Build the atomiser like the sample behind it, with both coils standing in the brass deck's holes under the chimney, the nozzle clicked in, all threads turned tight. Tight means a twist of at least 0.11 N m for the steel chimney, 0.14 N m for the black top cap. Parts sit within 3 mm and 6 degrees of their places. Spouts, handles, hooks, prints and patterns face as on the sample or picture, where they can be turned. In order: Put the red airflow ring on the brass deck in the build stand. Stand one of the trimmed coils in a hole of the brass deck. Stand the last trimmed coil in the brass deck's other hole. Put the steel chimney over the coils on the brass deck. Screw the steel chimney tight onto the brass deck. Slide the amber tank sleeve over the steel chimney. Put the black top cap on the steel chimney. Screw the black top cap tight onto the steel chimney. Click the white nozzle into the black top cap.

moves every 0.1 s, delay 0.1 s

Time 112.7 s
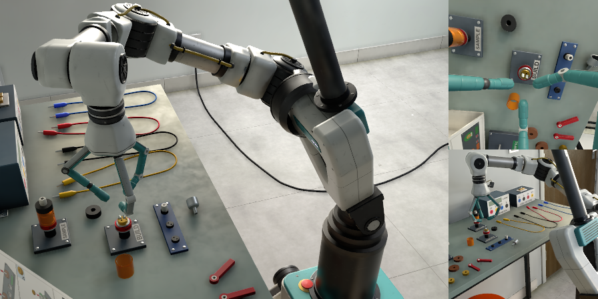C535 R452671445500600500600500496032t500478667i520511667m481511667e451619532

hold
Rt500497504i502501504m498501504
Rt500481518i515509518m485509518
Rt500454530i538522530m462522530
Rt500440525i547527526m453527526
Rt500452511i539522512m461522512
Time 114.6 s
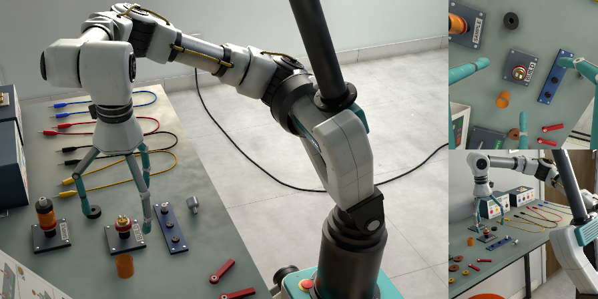C535 R455671447499600501599501515125t500432699i560535699m441534699e450619532

R510498504502488500500t500512500i489494500m511493500e504491503
R509499504502488500500t500512500i489493500m511494500
R509500503502487500500t500512500i490493500m511494500
R509499503501487500500t500512500i490494500m511494500
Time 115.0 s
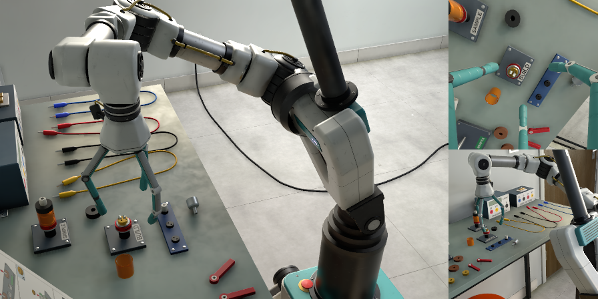C535 R457671449499600503596500529092t500448699i546527699m455526699e452616533

R509498504501487500500t500512500i490494500m510494500
R509499504501487500500t500512500i490494500m510494500
R509500504502487500500t500512500i490494500m510494500
R510499504502487500500t500504499i495497499m505498499
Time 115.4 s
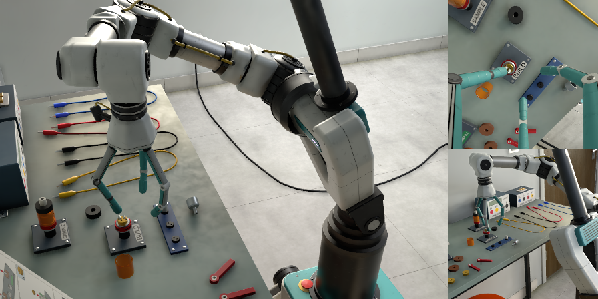C535 R460671450498600504590500544061t500464699i533519699m468518699e451616534

R509499504501487500500t500517496i478488494m522488494
R509499504501487500500t500502500i497499500m502499500e504489505
R509499504501487500500t500510498i488493497m512493497
R510498503502488500500t500494502i508504503m491505503
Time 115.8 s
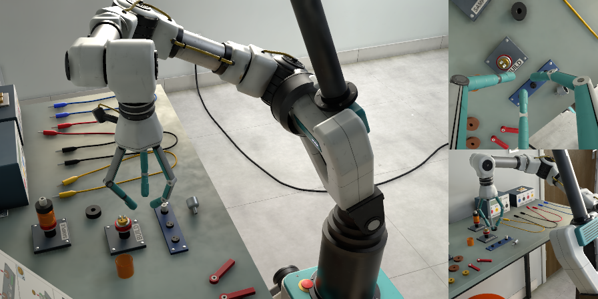C535 R463671452498600505582499557026t500479697i516510696m485509696e452616534

R510499503502487499500
R508500503502487499500
R509499504501487499500
R509499504501487500500
